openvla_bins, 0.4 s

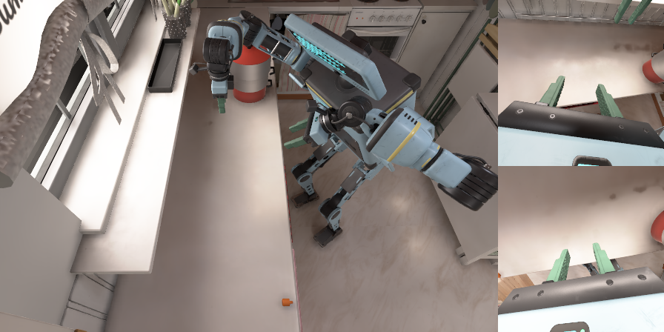R -94 -218 1012, 0 59 81, -2 -81 59, 44. L 131 -90 872, -68 24 69, 30 -77 56, 60. Base. Camera 971, 0 -58 -81

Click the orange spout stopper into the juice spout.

128 128 128 128 128 128 102 128 128 128 128 128 128 139 144 166 139
